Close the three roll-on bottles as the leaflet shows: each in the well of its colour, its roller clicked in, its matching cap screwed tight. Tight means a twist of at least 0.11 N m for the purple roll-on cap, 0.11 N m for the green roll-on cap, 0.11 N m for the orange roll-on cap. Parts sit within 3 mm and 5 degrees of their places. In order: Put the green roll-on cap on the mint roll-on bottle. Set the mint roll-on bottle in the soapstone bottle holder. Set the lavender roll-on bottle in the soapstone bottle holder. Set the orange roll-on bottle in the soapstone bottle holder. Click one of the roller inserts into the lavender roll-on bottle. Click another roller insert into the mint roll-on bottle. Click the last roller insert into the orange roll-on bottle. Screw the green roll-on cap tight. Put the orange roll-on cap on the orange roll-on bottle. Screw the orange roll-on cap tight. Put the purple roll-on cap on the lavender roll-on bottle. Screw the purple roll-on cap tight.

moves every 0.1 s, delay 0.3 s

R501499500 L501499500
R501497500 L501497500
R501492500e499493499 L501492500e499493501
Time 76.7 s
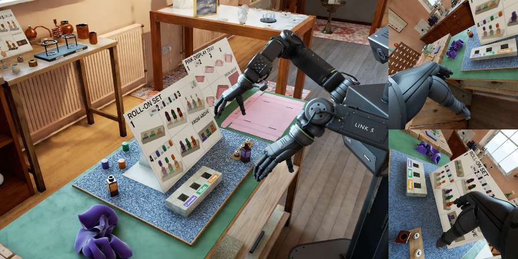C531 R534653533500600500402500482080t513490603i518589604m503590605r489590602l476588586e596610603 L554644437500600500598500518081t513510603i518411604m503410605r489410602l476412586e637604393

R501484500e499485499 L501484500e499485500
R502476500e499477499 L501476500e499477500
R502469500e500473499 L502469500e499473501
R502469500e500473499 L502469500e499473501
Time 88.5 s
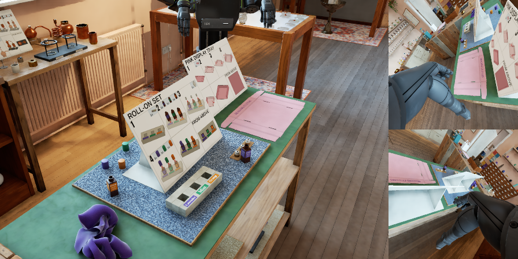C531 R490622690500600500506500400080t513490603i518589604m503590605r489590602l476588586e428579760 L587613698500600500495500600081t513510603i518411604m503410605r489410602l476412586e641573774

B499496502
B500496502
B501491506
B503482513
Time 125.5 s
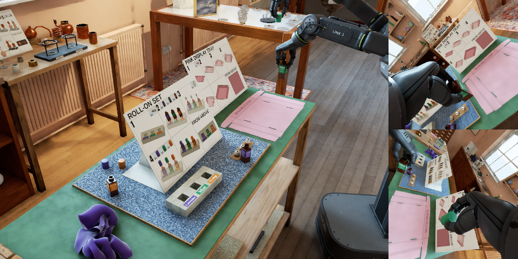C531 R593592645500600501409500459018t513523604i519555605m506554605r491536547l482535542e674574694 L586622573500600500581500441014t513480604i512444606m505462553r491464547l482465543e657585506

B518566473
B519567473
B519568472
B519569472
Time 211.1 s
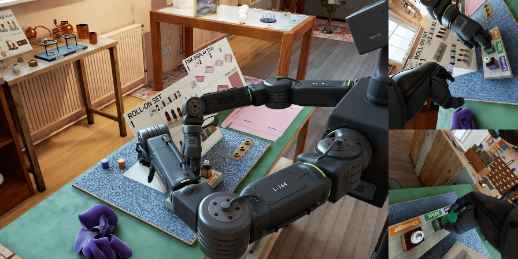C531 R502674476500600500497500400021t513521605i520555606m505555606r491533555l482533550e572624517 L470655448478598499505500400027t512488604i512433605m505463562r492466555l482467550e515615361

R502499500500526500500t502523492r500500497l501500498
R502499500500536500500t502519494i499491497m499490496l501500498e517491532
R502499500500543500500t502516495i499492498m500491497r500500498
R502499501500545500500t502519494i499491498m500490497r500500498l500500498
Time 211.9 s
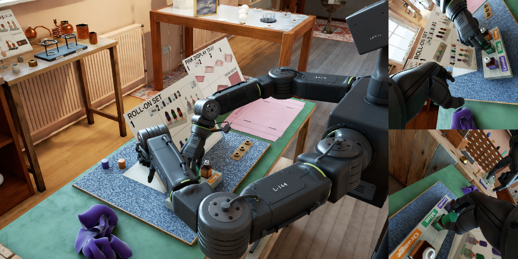C531 R502674476501600501445501417018t513523604i520553605m505555605r492533551l483533546e578619530 L470655448478598499505500400027t512488604i512433605m505463562r492466555l482467550e515615361

R502499499499545500500
R501499500499546501500e492494486
R501499501500546501500e491513488
R501498500500546501500e490529488
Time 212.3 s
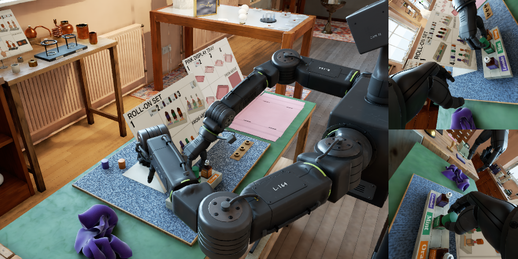C531 R502675476500600501410501457017t512524604i520553605m505555605r492533549l482533544e578605530 L470655448478598499505500400027t512488604i512433605m505463562r492466555l482467550e515615361

R501499500500546500500e489538484 Le499500502
R502499500500545500500t502517495i499492498m500491497r500501499l500501499e487535478
R503499500500538500500t501506499i500497499m500497499l500501500
R503499500501528500500t500499500i500501500m500501500r500499500l500500501
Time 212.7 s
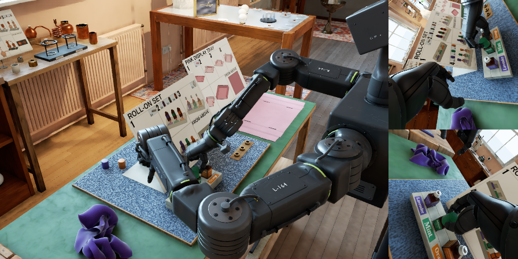C531 R502674476500600500401500511017t512524604i520553605m505555605r492534548l482534544e576607526 L470655448478598499505500400027t512488604i512433605m505463562r492466555l482467550e515615361

R502500500501511499500t500499500i500501500m500501500r500499501l500499501
R502500500500494499500t500499500i499502500m500502500l500499500
R502500501500471499500t501498500i500503500m500502500e511512520
R502499501500453500500t501495500i500507500m500506500r500500501l500500501
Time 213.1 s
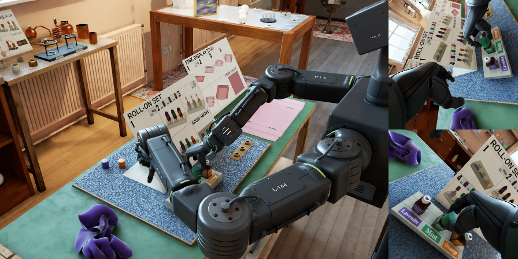C531 R502674476499600500416499554020t512522605i520554605m505556606r492534548l482534544e572615520 L470655448478598499505500400027t512488604i512433605m505463562r492466555l482467550e515615361

R502500501500441500500t500492500i500509500m500508500r500500503e522514535
R502500501499437500500t500494500m500506500l501499504
R502499501499436500500r500500505
R501498501499436501500l500500503
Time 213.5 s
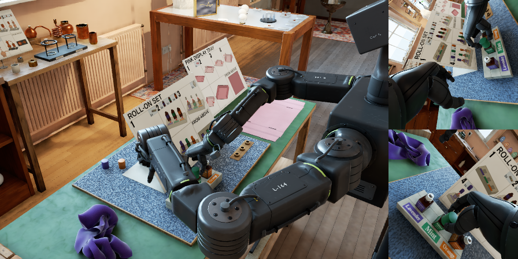C531 R502674476501600500405501532025t512520605i520557605m505559606r492534549l482533544e575618525 L470655448478598499505500400027t512488604i512433605m505463562r492466555l482467550e515614361

R501498501498436501500l500500502
R500498501498437501500
R501498500498436501500r500500501l500500502
R501499499498438500500t500504500i500497500m500497500e476507458
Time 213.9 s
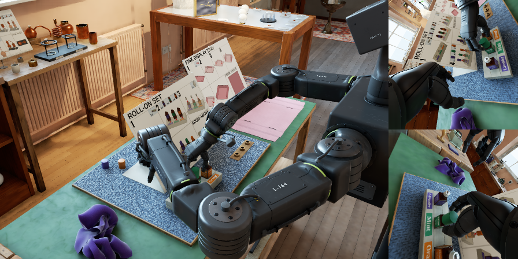C531 R502675476502600502410502457038t512514605i520565605m505565606r492533554l482533548e580620533 L470655448478598499505500400027t512488604i512433605m505463562r492466555l482467550e515615361

R502499498498450500500t500506500i500495500m500494500e476496458
R502498498498464500500i500495500
R502498499499481501500t500505500i500495500m500494500e487493477
Rt500505500i500495500m500494500
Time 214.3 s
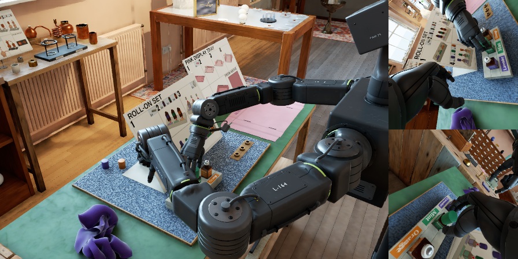C531 R502675476501600502465502406037t512514605i520564605m505564606r492533555l482533550e576626525 L470655448478598499505500400027t512488604i512433605m505463562r492466555l482467550e515615361

R502499501500498500500t500505500i500495500m500494500
Rt500505500i500494500m500494500
R502499500t500500499i500494500m500499500
Rt500505498i500498499m500497498
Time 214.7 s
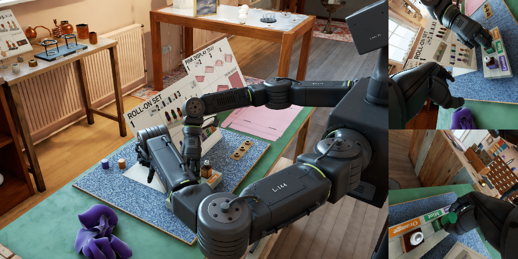C531 R502674476500600500496500400024t512520605i520558605m505557606r492533555l482533550e572624517 L470655448478598499505500400027t512488604i512433605m505463562r492466555l482467550e515615361

R502499500501501500500t501514496i499495498m500493497r500501499l501500498
R502499501501507501500t502523493i499493497m500490496r500500497
R502499500500515501500i499492497
R502499501500527501500m499489496r500500498l501500498
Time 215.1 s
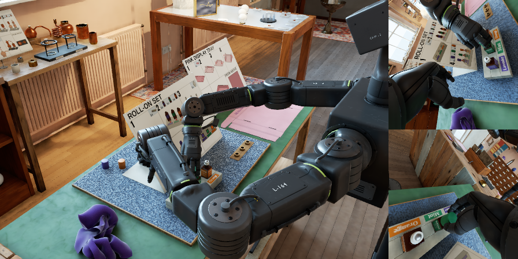C531 R502674476500600499497499400021t512520605i520553606m505555606r492533555l482533550e571624516 L470655448478598499505500400027t512488604i512433605m505463562r492466555l482467550e515615361

R502499501500536500500i498491497m499488495r500500498l500500498e516493531
R502499501500542500500t503522493i498490497r500500498
R502499500499545500500t504522492r500500498l500500498
R502499499499546501500r500500498e508466516
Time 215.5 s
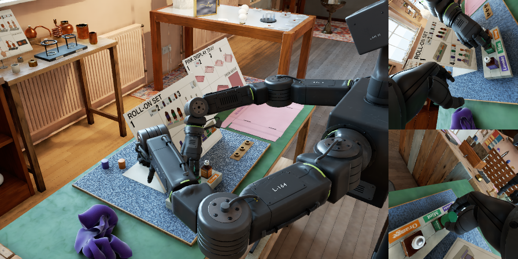C531 R502675476500600500481500402018t512523604i521554605m506554606r492534553l483533548e574624522 L470655448478598499505500400027t512488604i512433605m505463562r492466555l482467550e515615361

R502499499499545501500r500500498l500501498
R502499500499545500500
R503499499499545500500
R502499500499545500500r499501499l500501498
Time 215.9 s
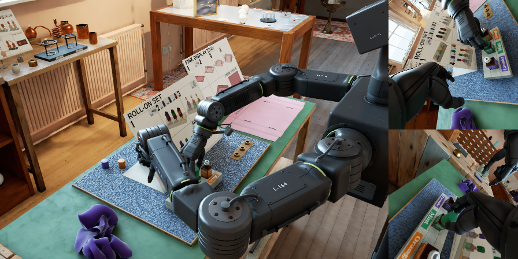C531 R502675476500600501434501425017t512524604i521553605m505554606r492533550l482533546e579616531 L470655448478598499505500400027t512488604i512433605m505463562r492466555l482467550e515615361

R501499500500545501500
R501499500500546501500e491512487
R501499500500546501500e489528486
R502498500500547500500r500501499e489539485 Le499502502
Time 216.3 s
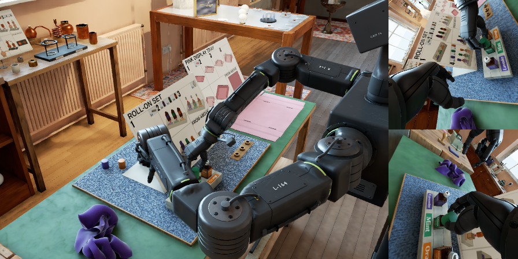C531 R502675476501600500405501470017t512524604i521554605m505554606r492534549l482534544e578604529 L470655448478598499505500400027t512488604i512433605m505463562r492466555l482467550e515614361

R502499500500545500500t503516495i498492498m500491496e487536478
R502499500500538500500t501506499i499497499m500497499
R502500500501527500500t500499500i500501500m500501500r500499501
R502500500501511499500t500499500i500501500m500501500e495500489
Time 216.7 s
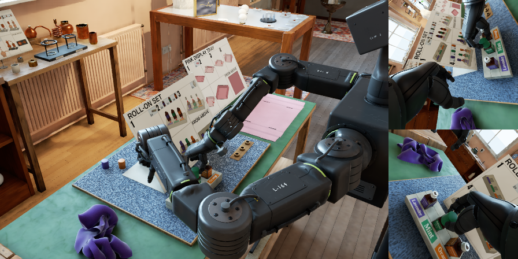C531 R502675476500600500403500524017t512524604i521554605m505554606r491534548l482535543e575610525 L470655448478598499505500400027t512488604i512433605m505463562r492466555l482467550e515615361

R503500500500494499500t501499500i500502500m500502500e501504502
R502499500500472499500t501498500i500503500m500502500e511512520
R502499501500453500500t501495500i500506500m500506500r500500501l500500501
R502500502500441500500t500492500i500508500m500509499r500500503l500499503e522515535
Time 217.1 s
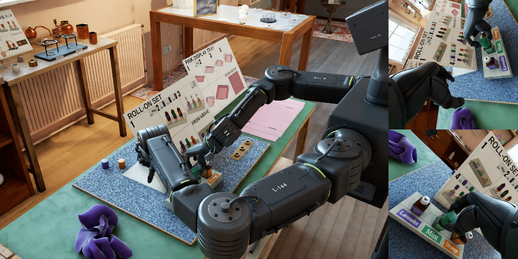C531 R502675476499600500417499556021t511522605i521555605m505556606r492534548l482535543e572616519 L470655448478598499505500400027t512488604i512433605m505463562r492466555l482467550e515615361

R502499501499437500500t500494500m500507499r500499503
R502499501499436500500m500503500r500500505l500499504
R501499500499436501500r500500504
R500498501499437501500l500500503
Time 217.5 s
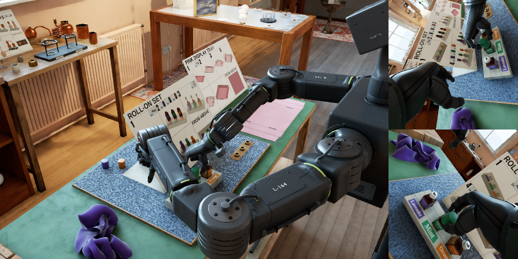C531 R502675476501600501401501514031t512518605i521561605m505562606r492534549l482534544e577619528 L470655448478598499505500400027t512488604i512433605m505463562r492466555l482467550e515615361

R500498501498437501500r500500502
R501498500498436500500
R502499499497438500500t500503500i499497500m500496500l501499502e478508460
R502499498498449500500t500505500i499495500m500494499l501499501e476495457
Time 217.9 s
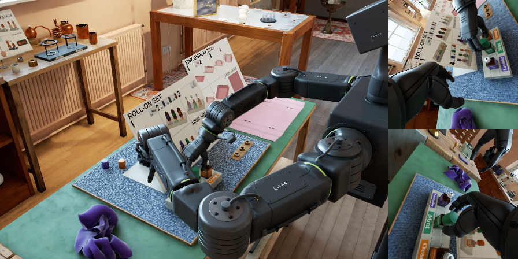C531 R502675476501600502420502441037t512514605i520564605m505565606r492534554l482533548e580622533 L470655448478598499505500400027t512488604i512433605m505463562r492466555l482467550e515614361

R502498499498464501500t500505500m500494499
R502498500500481501500t500505500i500495500m500494500
R502498501500492501500t500504500i500495500m500495500
R502499501t500504500i500495500m500495500
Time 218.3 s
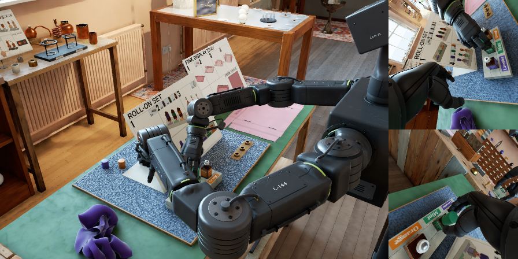C531 R502675476501600500480500402033t512516605i520562605m505562606r492533555l482533550e574626522 L470655448478598499505500400027t512488604i512433605m505463562r492466555l482467550e515615361

Rt500505500i500495500m500495500
Rt500502500i500495500m500499500
R502499500500501500500i500499500
R502500500500507500500t501510498i500496499m500496498r500500499e501496506
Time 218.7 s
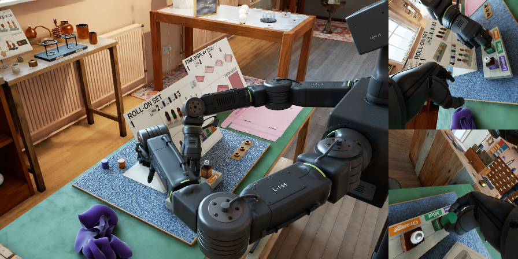C531 R502675476500600500497499400022t513521605i520556605m505556605r492533555l482533550e572625516 L470655448478598499505500400027t512488604i512433605m505463562r492466555l482467550e515615361

R502500500500515500500t502518494i499493497m500491496r500500498l500500498
R502499501500527500500t502517495
R502499501500536500500t502517495i499492498m499491497r500500497l501500498
R502499500500542500500t502517495i498491498m499490497l501500498
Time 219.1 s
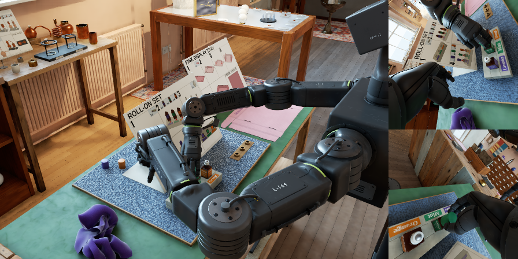C531 R502675476500600500495500400020t512521605i520554606m505555605r492533555l482533550e572624517 L470655448478598499505500400027t512488604i512433605m505463562r492466555l482467550e515615361

R502499500500545500500t502519494i498490497m499489496r500500498e514477525
R502499499500546501500t503522492i498489496r500500498l500500498
R502499500499545501500t503523492m500489495r500500498l500500498
R502499500499545501500r500500498e499457496
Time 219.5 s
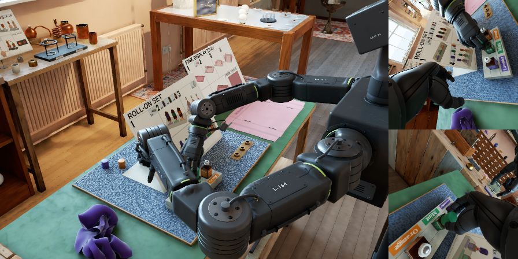C531 R502675476500600501457501410018t512523604i520553605m505554605r492533552l483533547e577621527 L470655448478598499505500400027t512488604i512433605m505463562r492466555l482467550e515615361

R503499500499545500500r500500498l500501498
R502499499499545500500
R502499499499545501500e492493486
R501499500500546501500r500501499l500501499e491514488
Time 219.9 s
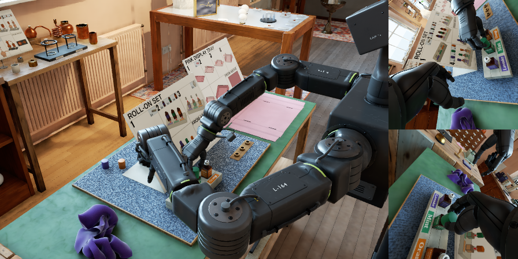C531 R502675476500600501416501446017t512523604i520553605m505553605r492533550l482533545e579609531 L470655448478598499505500400027t512488604i512433605m505463562r492466555l482467550e515615361

R501499500500546501500e489530487
R501499500500546500500e489540485 Le500501501
R502499500500545500500e487536478
R503499500500538500500t504523492r499501499l500501499
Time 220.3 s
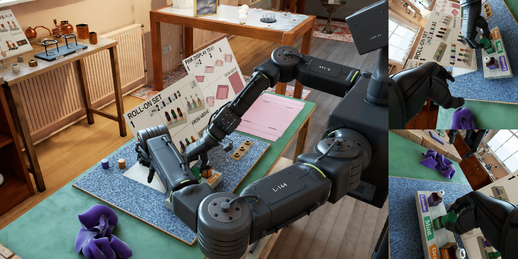C531 R502675476500600500400500497017t512523604i520553605m505554605r492533549l482534544e576604527 L470655448478598499505500400027t512488604i512433605m505463562r492466555l482467550e515615361

R503500500501528500500t503518495i498492498m499491497r500501499
R502500500501511499500t501506499i499497499m500497499r500501500l501500500
R502500500500494499500t500499500i500501500m500501500r500499501l500499501
R502500500500473499500t500499500i500501500r500499501e511510520
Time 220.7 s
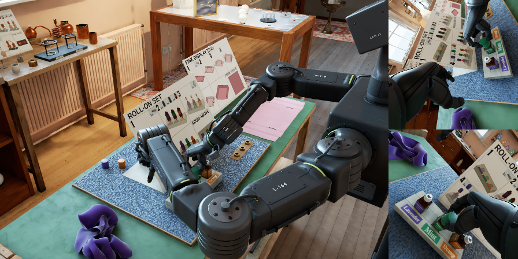C531 R502675476499600500412500548017t512523604i520553605m505554605r492534548l482535543e573615521 L470655448478598499505500400027t512488604i512433605m505463562r492466555l482467550e515615361

R502499501500457500500t500499500i500502500m500502500
R502499501500448500500t500498500i500502500m500502500e520516532
R502499501499444500500t499495500i500506500m500506500r500500501l500500501
R502500500499443500500t500492500i500509500m500509500r500500503
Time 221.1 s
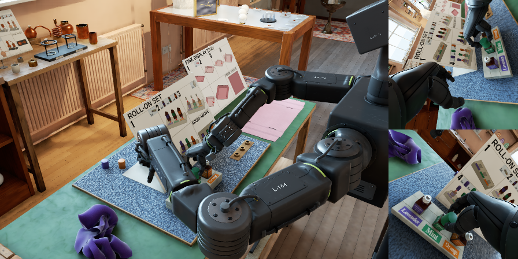C531 R502675476500600500412500547021t512521605i520554605m505555605r492534548l482534543e573617521 L470655448478598499505500400027t512488604i512433605m505463562r492466555l482467550e515615361

R502499501499442500500t500494500r500499503l501499504
R501499501499443501500m500504500r500500505l500500503
R500498501499443501500l500500503
R500499501498443501500l500500502
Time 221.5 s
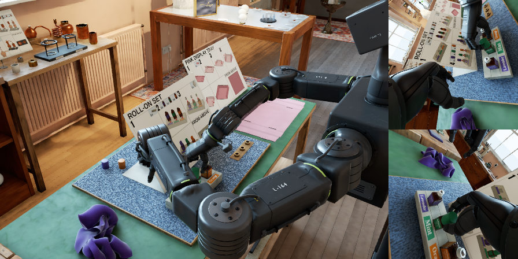C531 R502675476501600501401501483030t512517605i520560606m505560605r492534549l482534544e579620531 L470655448478598499505500400027t512488604i512433605m505463562r492466555l482467550e515615361

R501499500498444500500t500506500i500497500m500497500r500500502l501499503
R502499499498454500500t500507500i500495500m500495500
R502499498499466500500i500494500m500494500e485500473
R502498499499481501500t500506500i500494500m500494500
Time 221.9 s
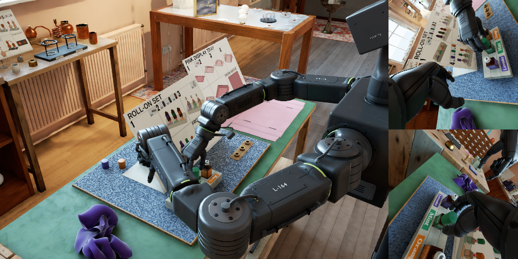C531 R502675476500600502435502424038t512513605i520565606m505565606r492534554l482534548e580625531 L470655448478598499505500400027t512488604i512433605m505463562r492466555l482467550e515615361

Rt500505500i500494500m500494500
Rt500505500i500494500m500494500
Rt500501500i500494500m500494500
Rt500505499i499498500m500497499
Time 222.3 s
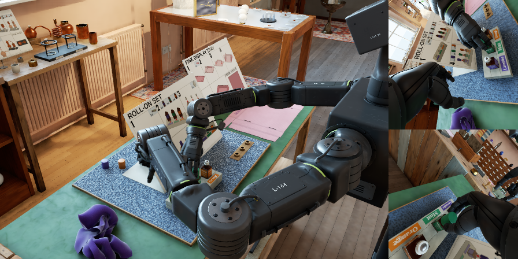C531 R502675476500600500476500403026t512520605i520559606m505559606r492533555l482533550e575627523 L469655448478598499505500400027t512488604i512433605m505463562r492466555l482467550e515615361

Rt501515495i499495498m500495497r500501498l500500499
Rt502524492i498492497m500492496r500500497l500500498
Rt503525491i498490496m500490495
Rt502519494i499491497r500500498l501500498
